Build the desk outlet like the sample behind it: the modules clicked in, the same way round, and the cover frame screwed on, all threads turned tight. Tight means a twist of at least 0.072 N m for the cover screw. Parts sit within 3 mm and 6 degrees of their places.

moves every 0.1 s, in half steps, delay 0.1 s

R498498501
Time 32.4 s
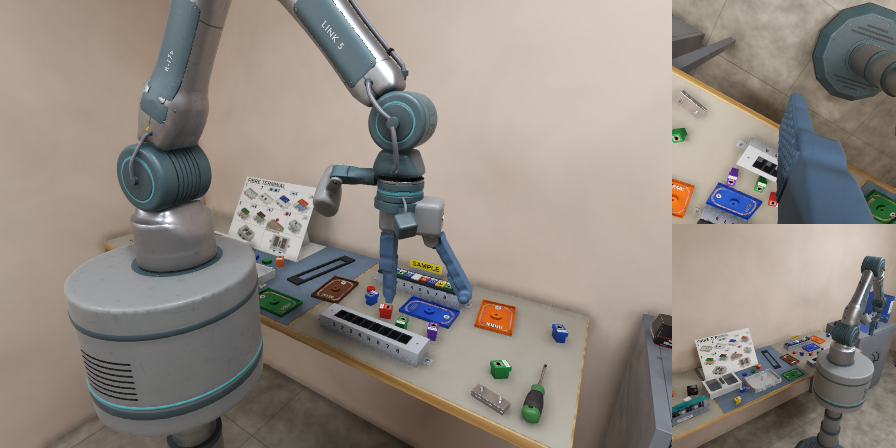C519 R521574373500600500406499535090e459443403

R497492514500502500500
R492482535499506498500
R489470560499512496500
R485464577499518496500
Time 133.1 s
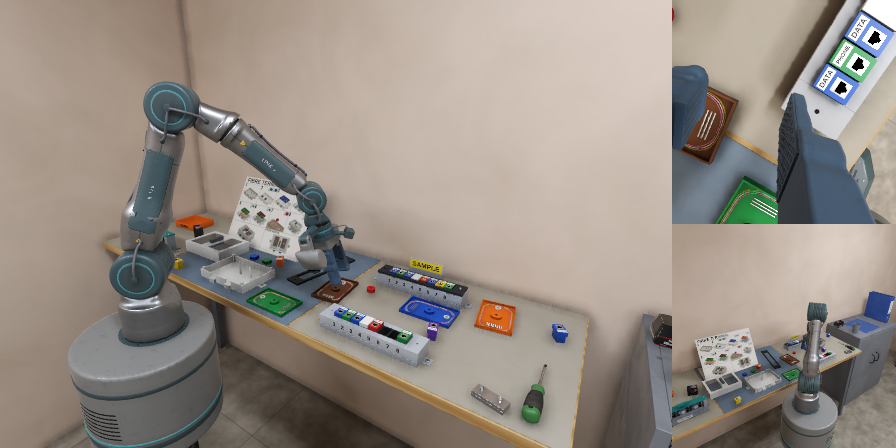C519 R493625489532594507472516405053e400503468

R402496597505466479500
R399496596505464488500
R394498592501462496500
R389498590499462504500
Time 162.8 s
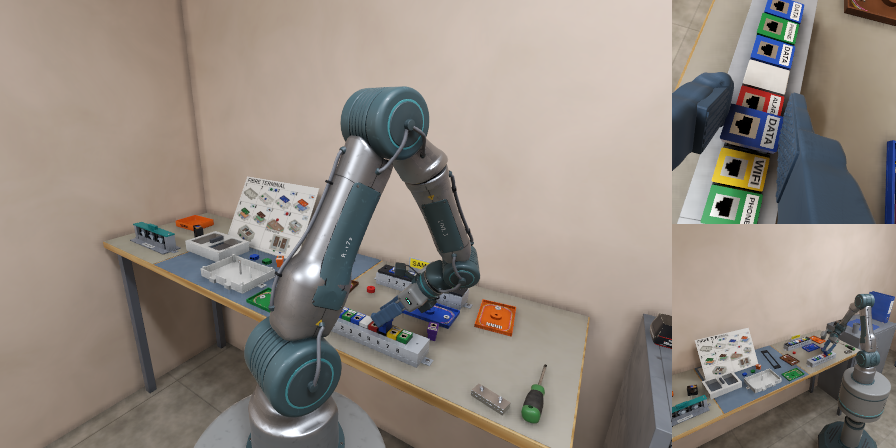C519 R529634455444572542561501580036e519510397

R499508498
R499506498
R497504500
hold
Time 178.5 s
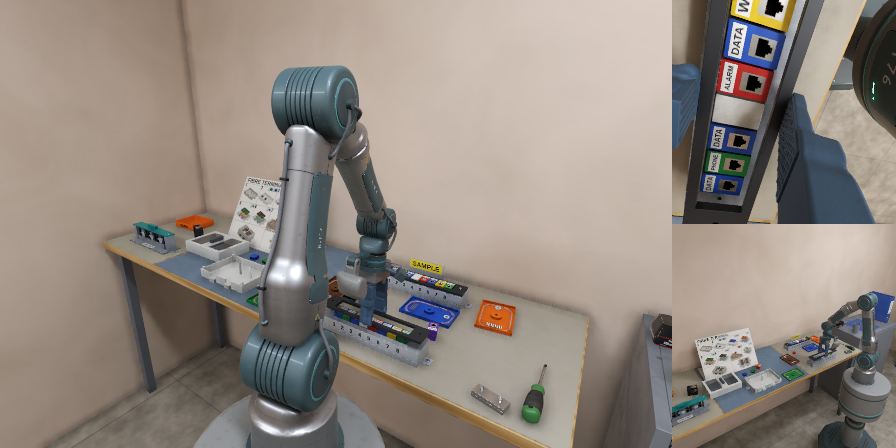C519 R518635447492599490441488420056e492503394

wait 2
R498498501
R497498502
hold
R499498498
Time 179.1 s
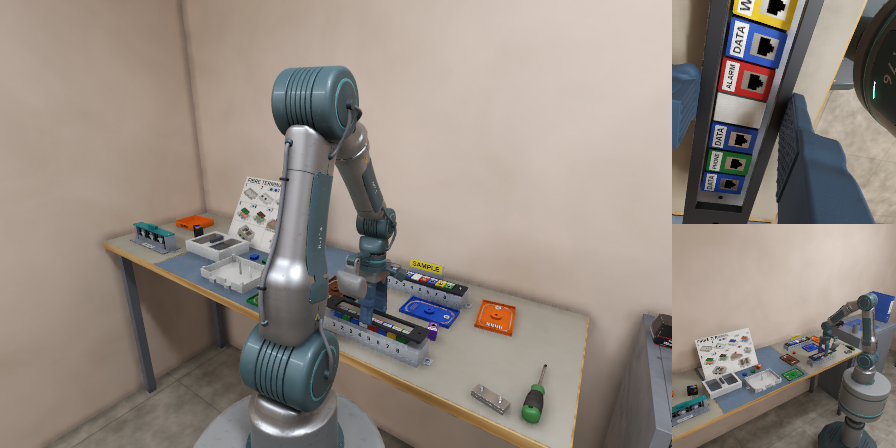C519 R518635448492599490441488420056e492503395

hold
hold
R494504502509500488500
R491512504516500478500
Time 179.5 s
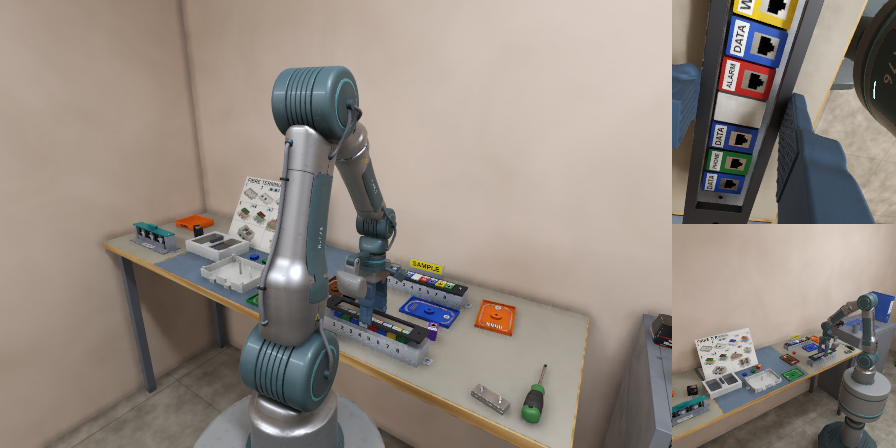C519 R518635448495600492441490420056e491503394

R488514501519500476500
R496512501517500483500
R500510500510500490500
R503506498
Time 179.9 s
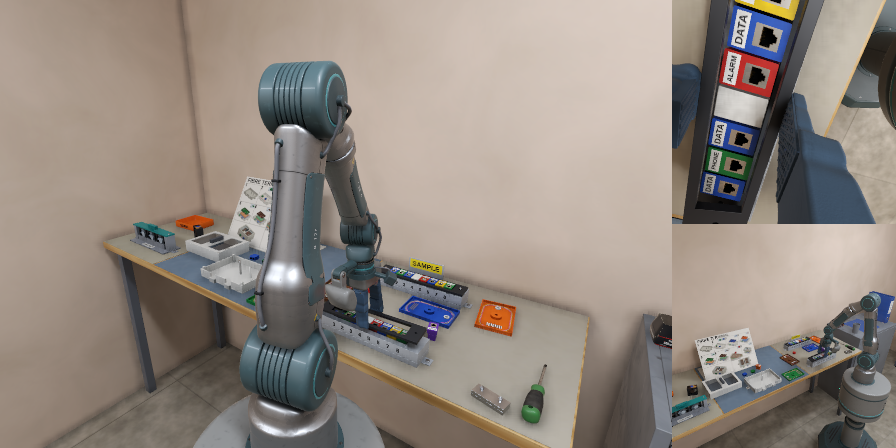C519 R517638449508600503441507420056e488502390

R504502495
R505500494
R504500495502500503500
R500502497
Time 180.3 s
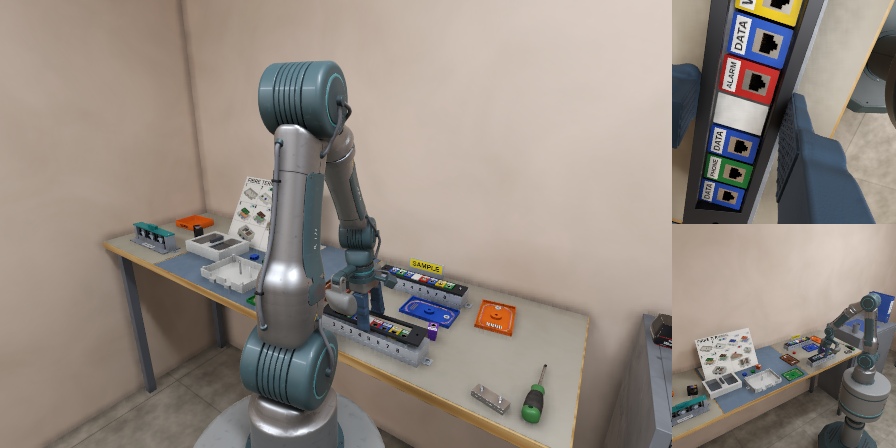C519 R518639448507600504441507420056e488502390

R499502498504498502500
R499500498504500502500
R501498502
R502498503498500501500
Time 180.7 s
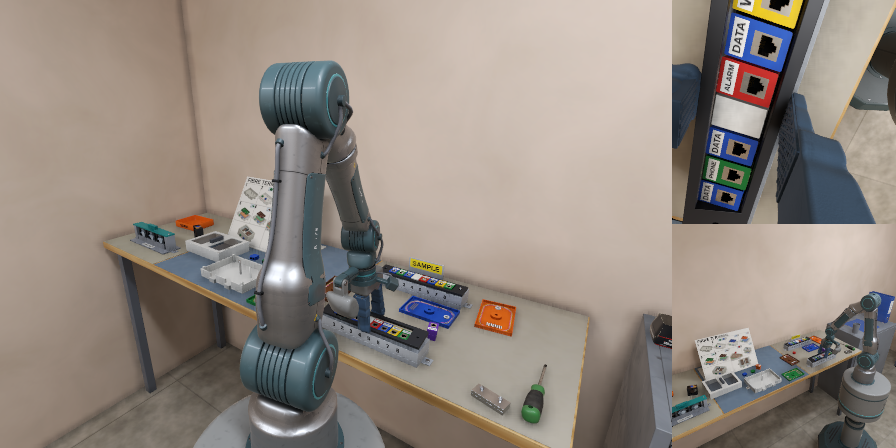C519 R518640448506600506441508420056e489502390

R500498503490500507500
R498498501484500512500
R500500500482500513500
R500502500484500512500
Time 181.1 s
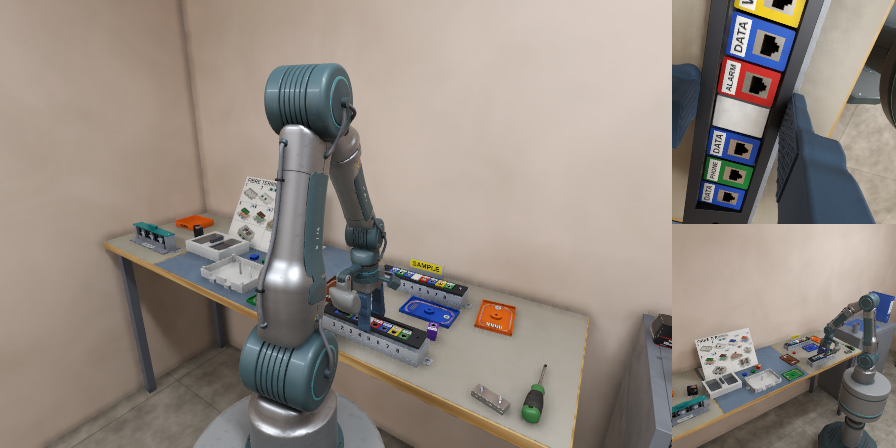C519 R518640449500600497441498419056e492503395

R502504499490500507500
R499506498
R499504498
hold
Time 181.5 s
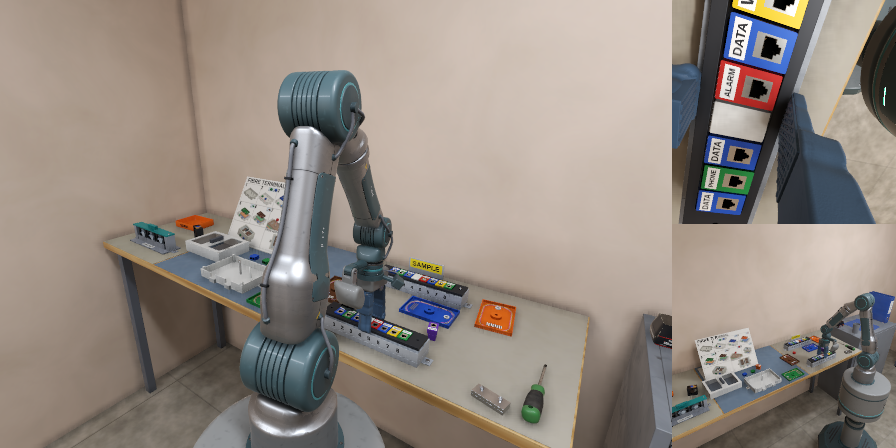C519 R518641449495599492441490420056e493504399

hold
R499498498500500500500
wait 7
R499498498500500500512
hold
hold
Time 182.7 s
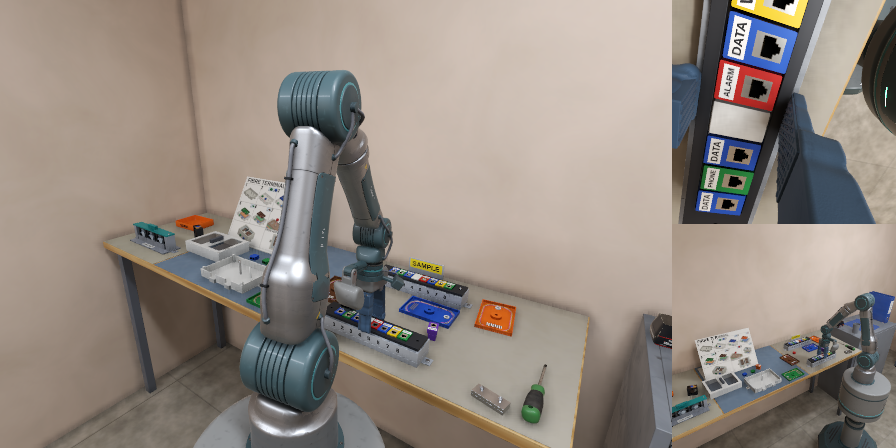C519 R518641448495599491441490420066e493504399

hold
hold
R499500498
R500500497
R499492496
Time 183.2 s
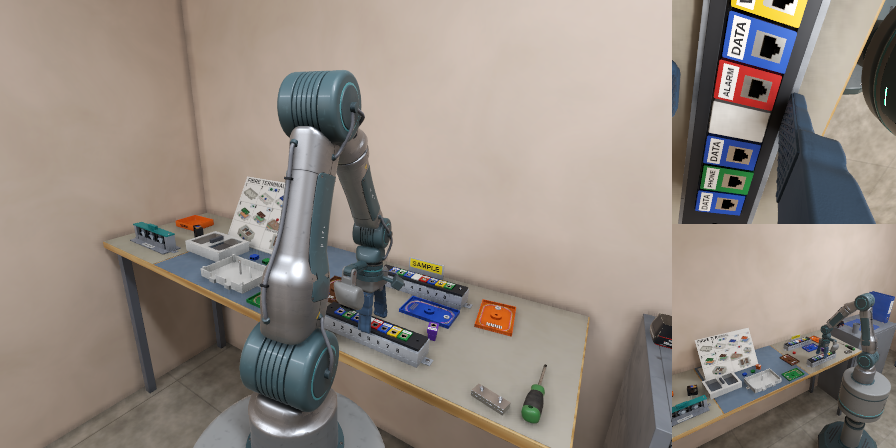C519 R517641448495599491441490420068e493504399

R498482494
R496470495
R498462497499500498460
R500454497495500496460
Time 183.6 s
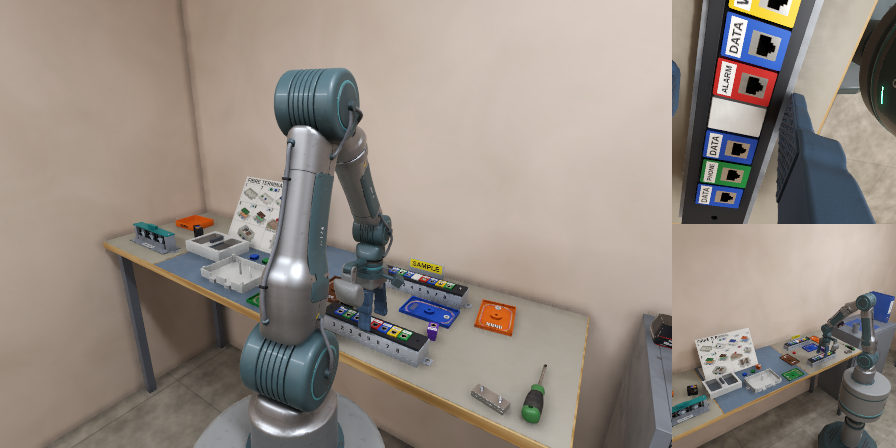C519 R517636448495600491441490420068e491503394

R507448490490502497460
R529444472485504493462
R553444451477506489500
R580456430468506484500
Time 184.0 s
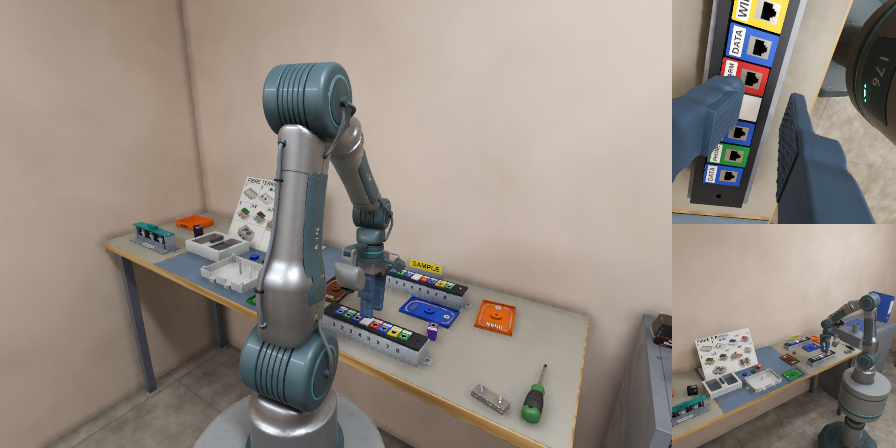C519 R521627444498599484439486422028e489502389

R597470416461508479500
R607484409456508473500
R608490407454508470500
R608494408454506465500
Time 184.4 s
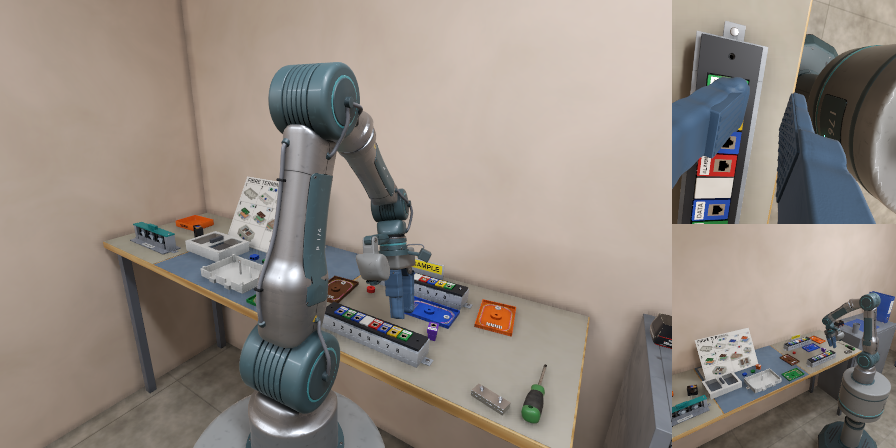C519 R544621426512588455431475432026e495503394

R608494408457502463500
R606494409460498460500
R607498410463496460500
R606512415469494463500
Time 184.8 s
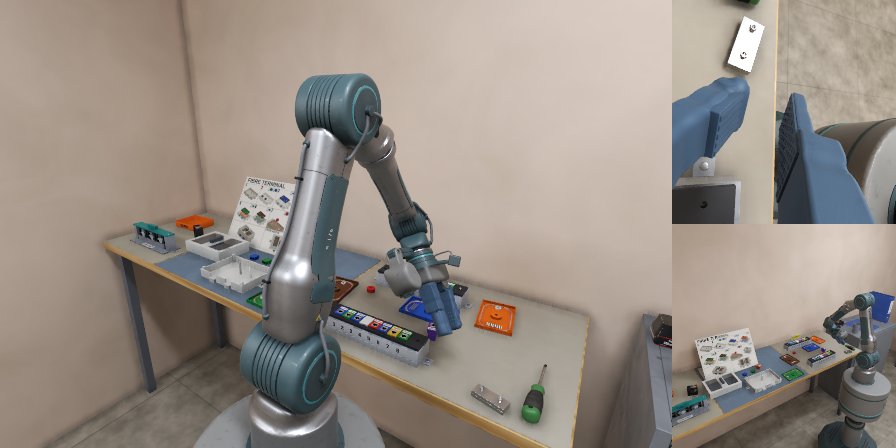C519 R563620410529570435425475439026e504507401

R599528422475492467500
R575552440481492472500
R550566459486492478500
R525566480490492485500
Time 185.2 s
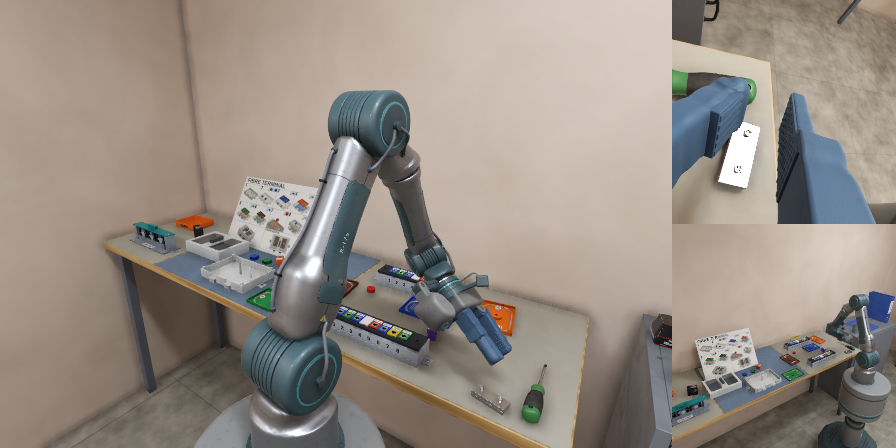C519 R581628396545551427423481439026e518515410

R507554493
R499530498499498496500
R496510498
hold
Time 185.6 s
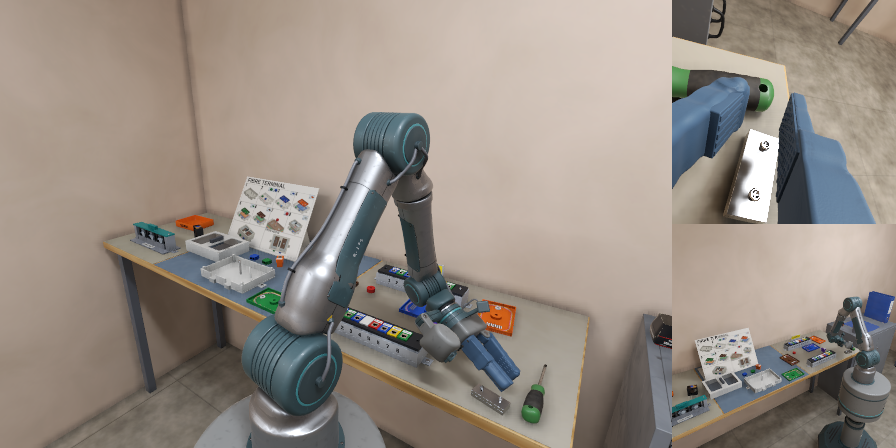C519 R583637394549546426423483438026e524520415

hold
hold
R499500498500500500494
R496514491498498501500
R495530482499498503490
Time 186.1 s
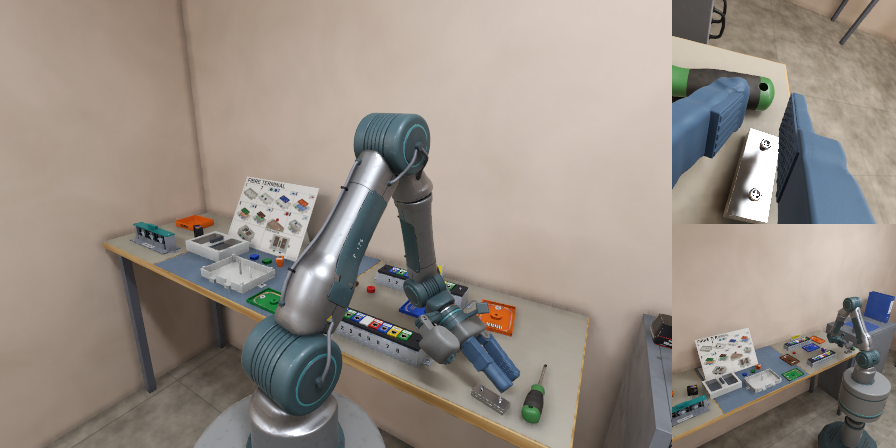C519 R583637394550546426423483438026e525520416

R496532483
R499520491
R499512498
R500506500
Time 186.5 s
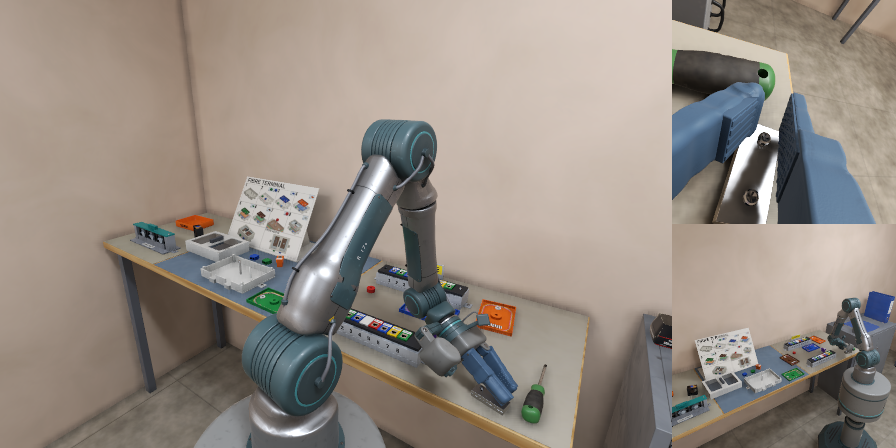C519 R583644391549547427424482437016e528523418

R501504502
R500502500
hold
hold
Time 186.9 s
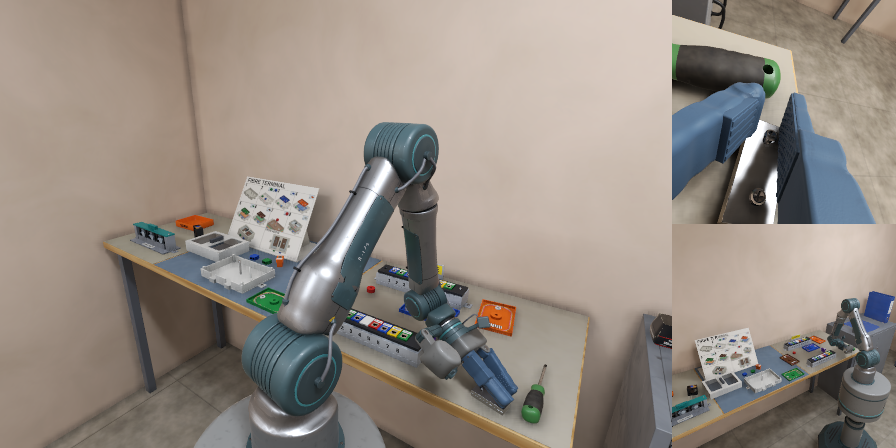C519 R583644392550547427424482437016e529524418

R499500498500500500492
hold
hold
R496500498
hold
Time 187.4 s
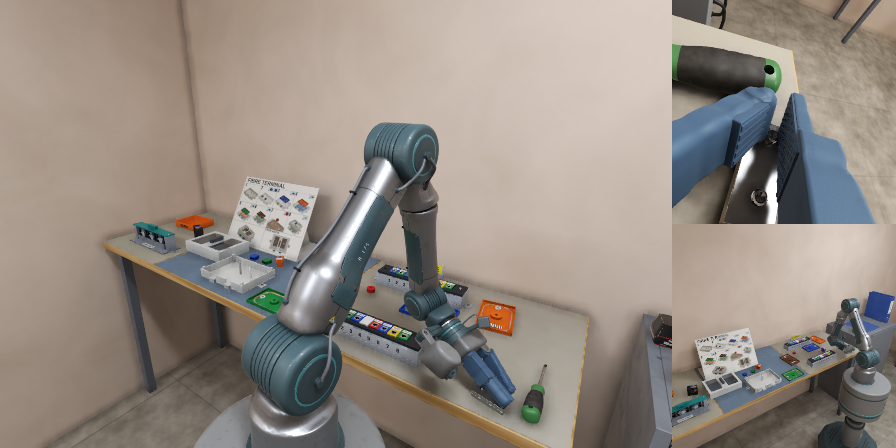C519 R584644392550547427424482437008e529524418

hold
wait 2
R496496498
R496492498
R496486498
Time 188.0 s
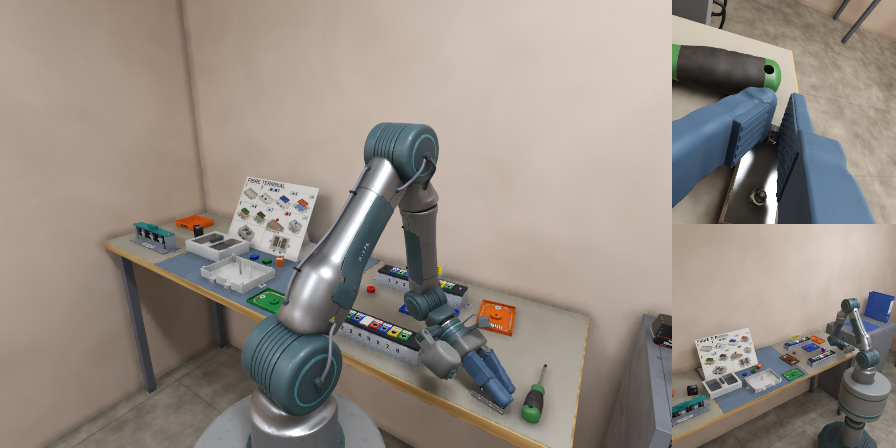C519 R583644391550547427424482437008e528524418

R499482498
R499476498
R497470499
R496462501499502498500
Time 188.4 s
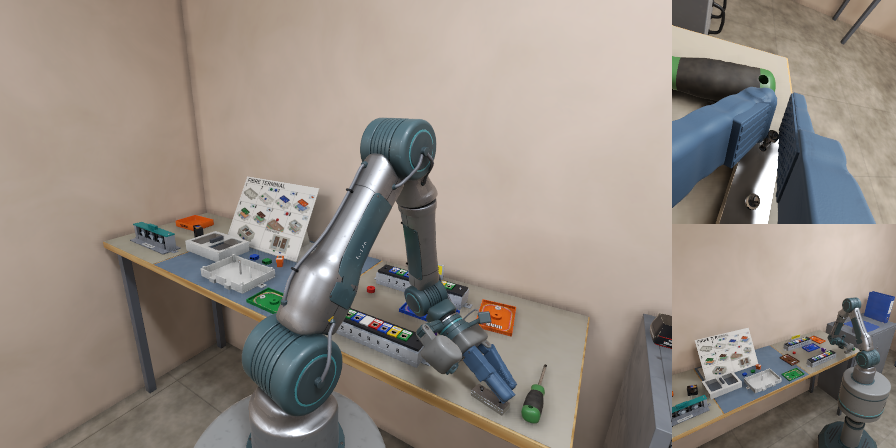C519 R583639392549547427424482437008e526521415

R493456507500506496500
R479454530499510496500
R460458559500516493500
R442472583500522493500
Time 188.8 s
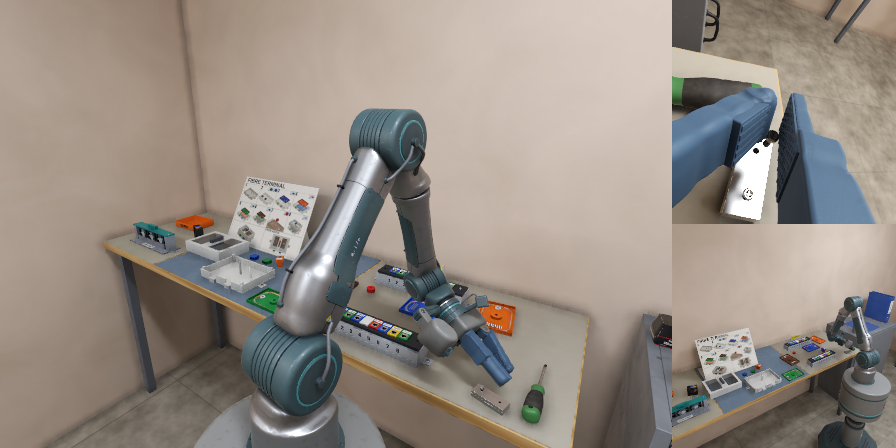C519 R578631400545545423418485444008e520518415

R428490596499528496500
R417498597500528500500
R410500591501528504500
R410500578503524506500
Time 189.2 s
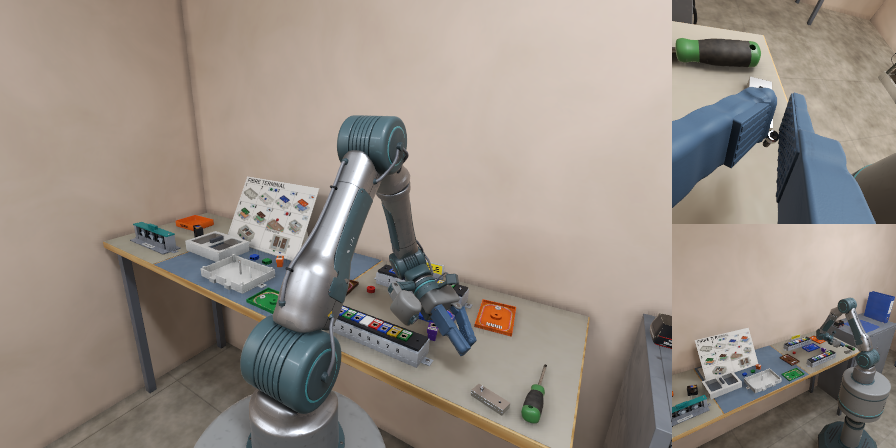C519 R562630419530545416409485460008e515522426

R419502568502518507500
R436506552501512506500
R455510536
R477508517500504503500
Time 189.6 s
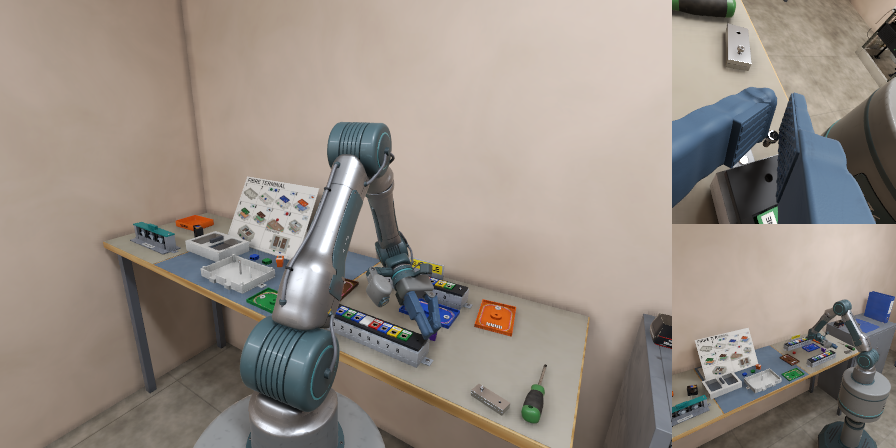C519 R550632429523546414407483466008e511525433

hold
hold
hold
hold
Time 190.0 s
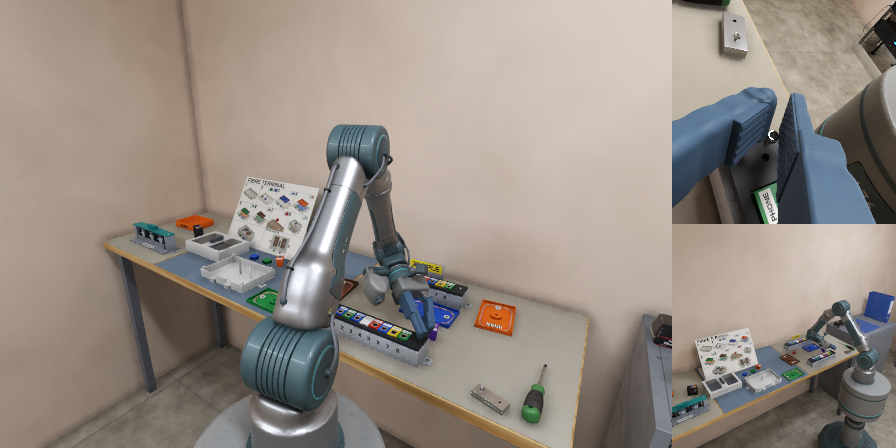C519 R550632430521546414407482467008e511526434

hold
R492506501503500492500
R486512502504500488500
R486510502
R494506501502500497500
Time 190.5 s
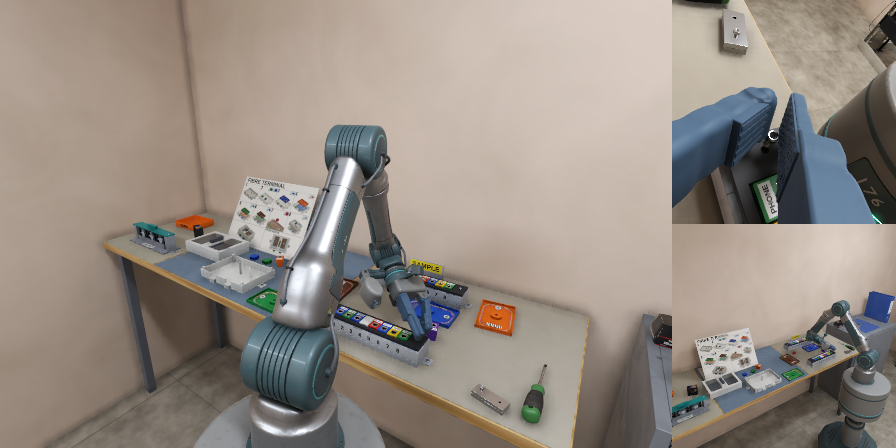C519 R548634430524546415406488467008e509526435

R498504499
R499504497
R499504497
R499504497
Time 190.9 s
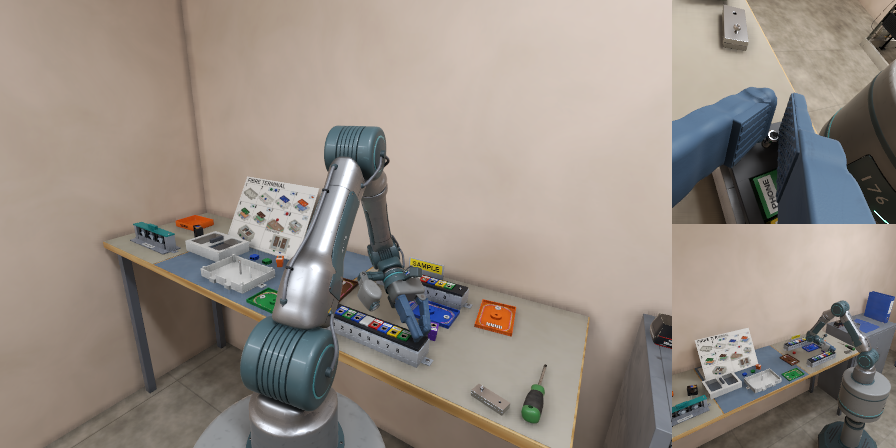C519 R548635430524547415406488467008e510527435

hold
hold
hold
R498498499500500500506
hold
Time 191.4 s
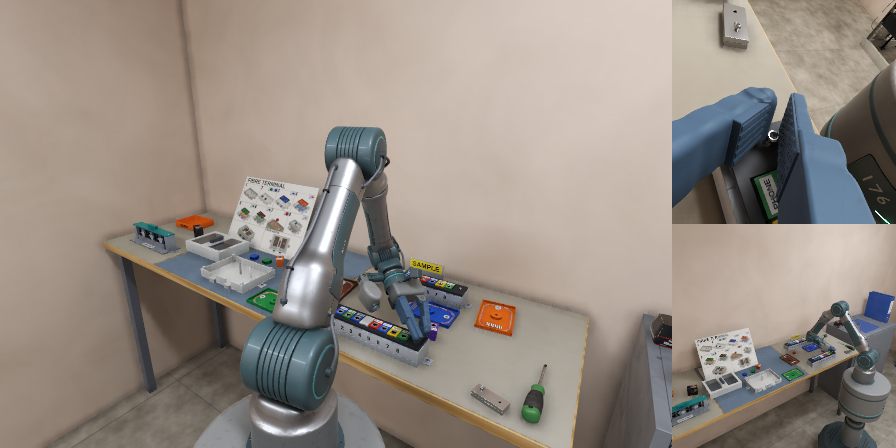C519 R548635430524547415406488467012e510527436

hold
hold
R498496499
R497492498
R497482498500500500510
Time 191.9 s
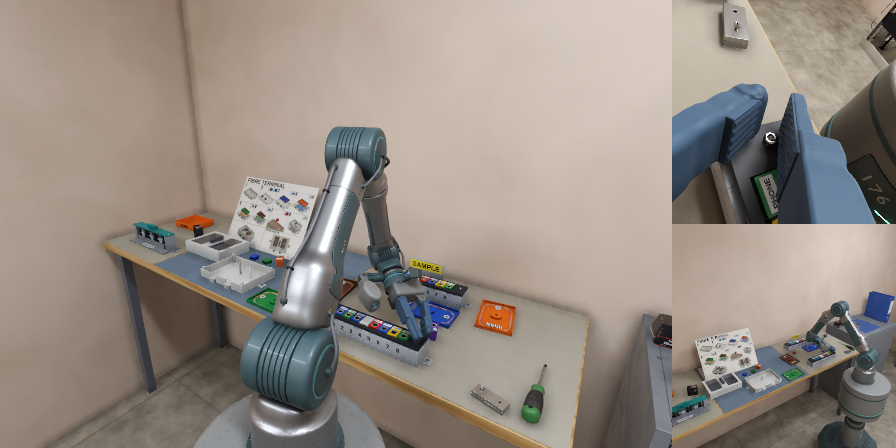C519 R548635430524547415406488467014e509527435

R498470496
R498460496500502500500
R499452495500504500500
R513450482500510500500
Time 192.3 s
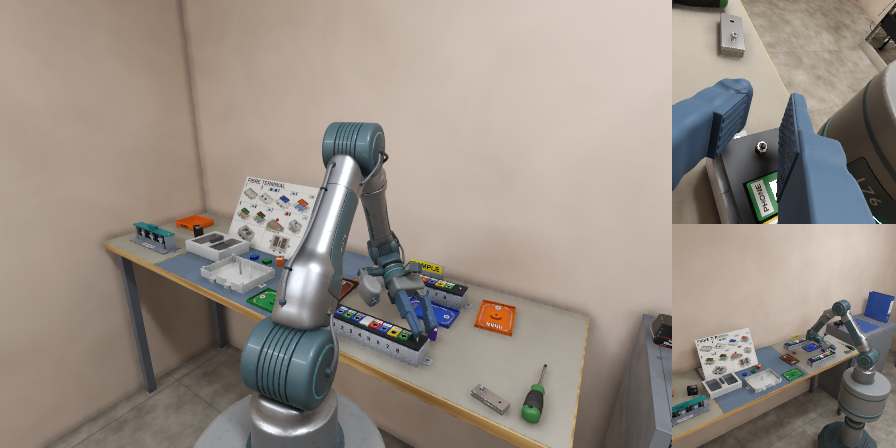C519 R548628430523547415406488468024e508523431

R533446459499520502500
R555456435498528503503
R573472416500536504500
R580496410498540504500
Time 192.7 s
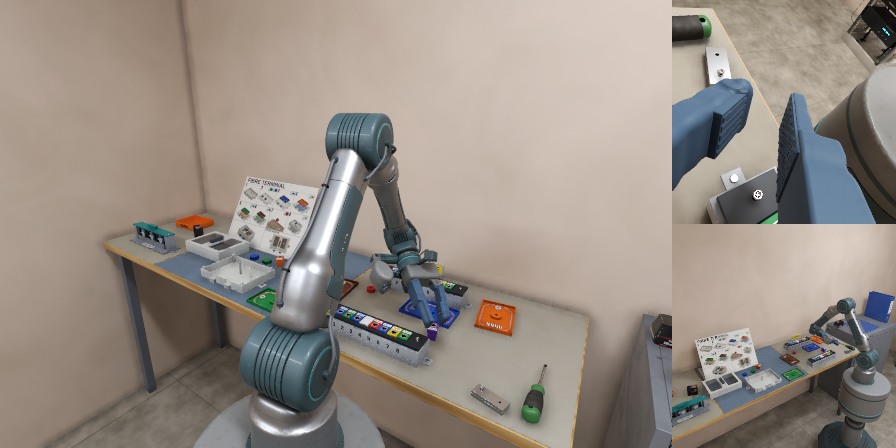C519 R556620421509547412403486482026e516520422

R580518410498542504500
R568544424499536504500
R548566445499530502500
R525574469500520500500
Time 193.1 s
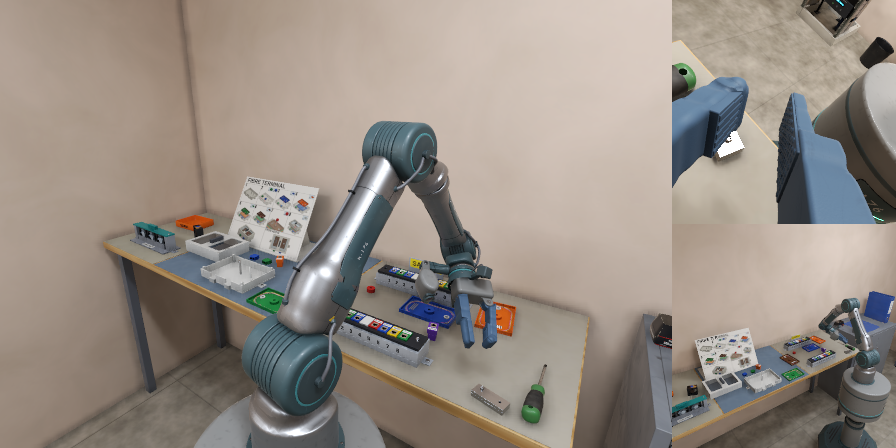C519 R572625404483547413402483510027e534528417

R506566487500510500500
R498542498500504500500
R496518499
hold
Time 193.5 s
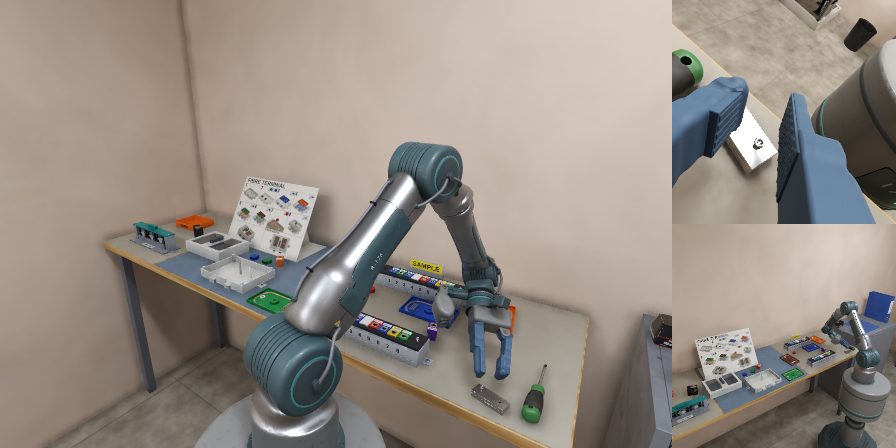C519 R574637402475546415403482518027e541534419

hold
hold
hold
R495514493500500498493
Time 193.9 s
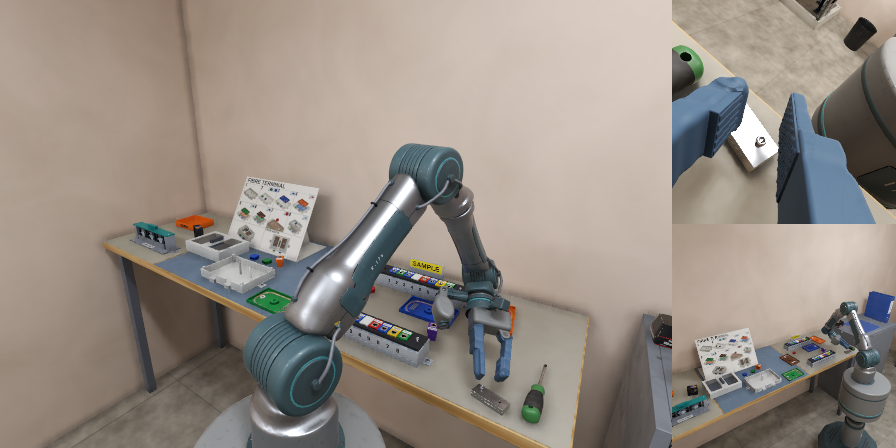C519 R574637401476546415403482518027e541534419

R489528489500500498489
R491528487
R495518493
R498512496
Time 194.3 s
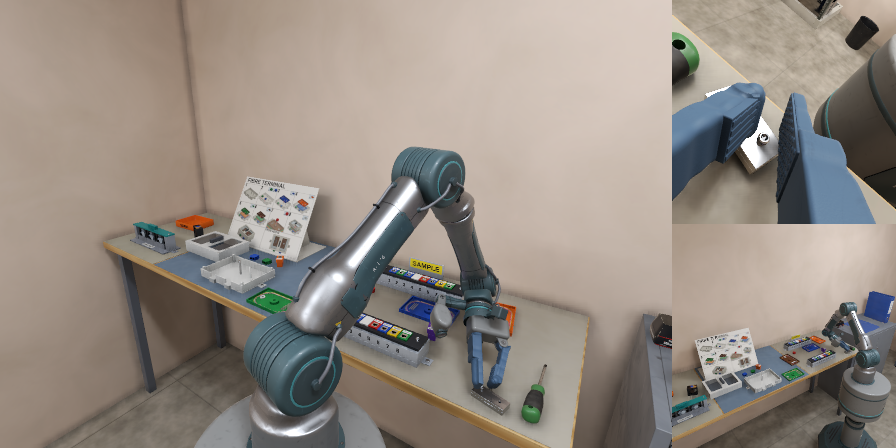C519 R572643400476546415403483518016e542536420

R500508498
R500504498
R500502498
hold
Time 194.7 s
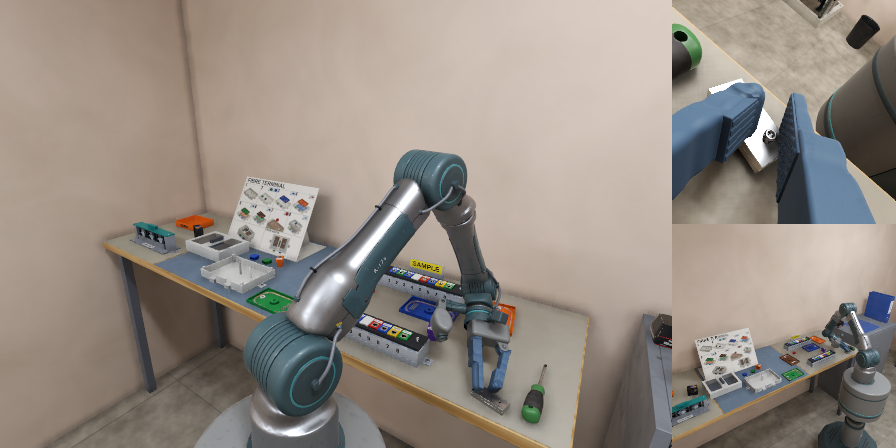C519 R573644399476546415403483518016e543537421

R498500500
hold
hold
R498500500500500500493
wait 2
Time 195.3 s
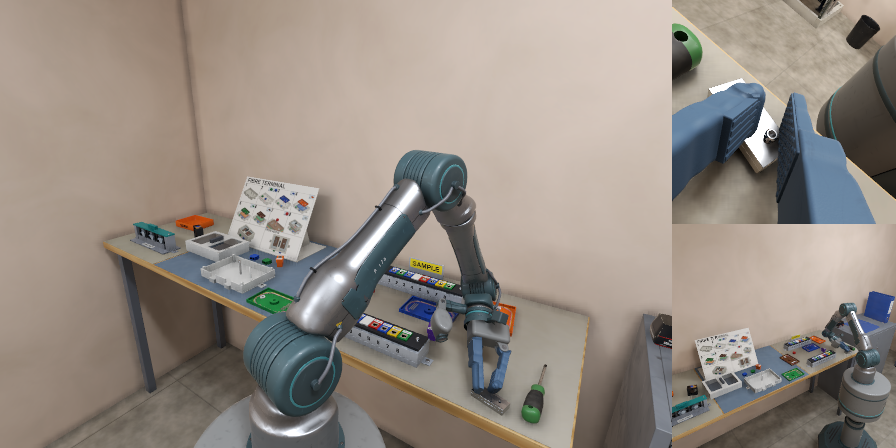C519 R573644399476546415403483518008e544537421

hold
R496498500502500500497
hold
R496498498500500500500
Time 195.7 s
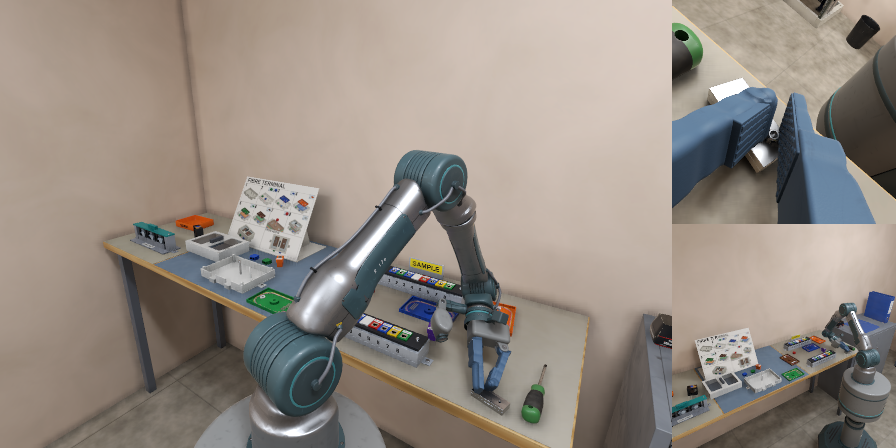C519 R573644399476547415403483518007e543537421

R498498498
hold
R498496500
R498492500
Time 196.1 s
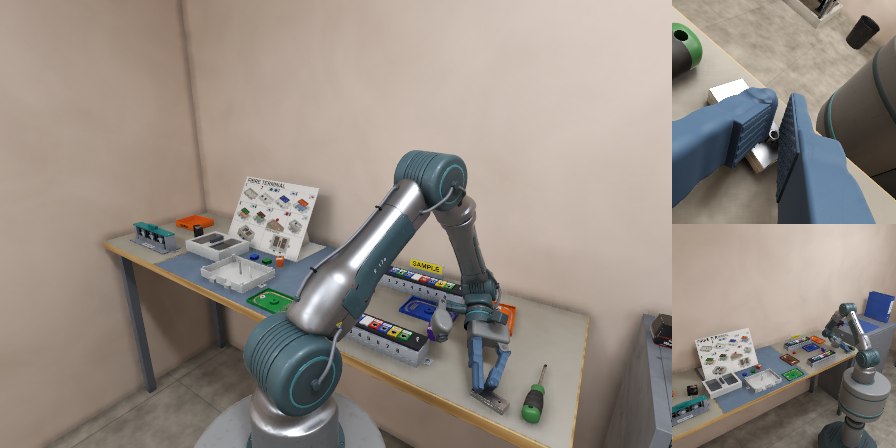C519 R573644399476546415403483518007e543537421

R498488498
R496484498
R496478498
R496474500
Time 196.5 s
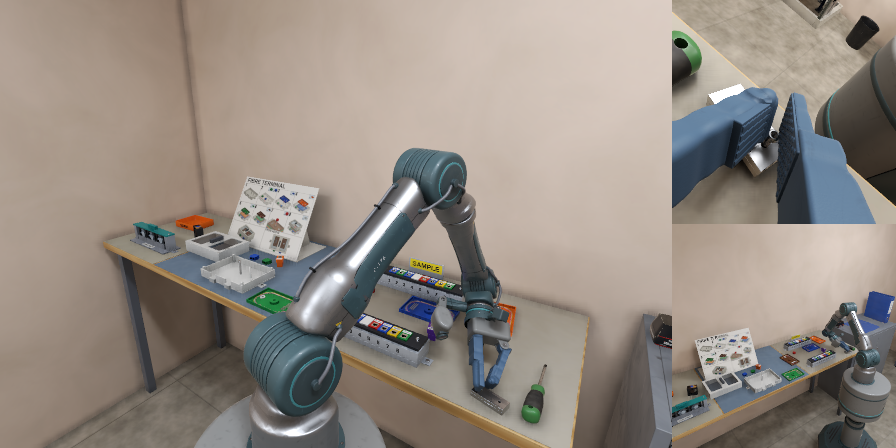C519 R573641399476546415403483518007e542535420

R498464500
R496452500502502498500
R485436508507504495500
R468422523509508493500
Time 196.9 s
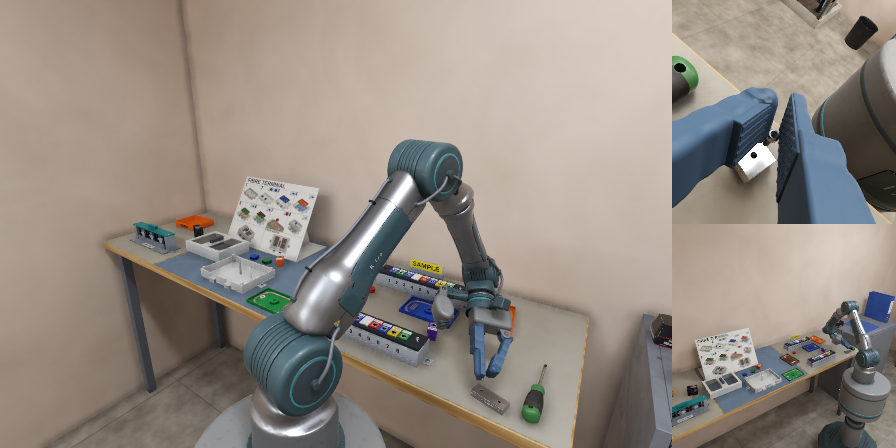C519 R572633400475549416403484519007e538529416

R445424546513510493500
R418440568514514492500
R399464585514518492500
R389484592514522491500
